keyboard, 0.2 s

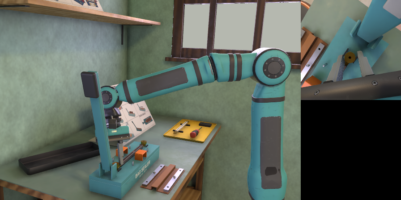R -109 417 908, 13 95 -28, -91 1 -42, 31. Camera 1305, 1 21 98, 100 -3 0

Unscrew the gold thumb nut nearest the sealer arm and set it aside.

> d1 e23
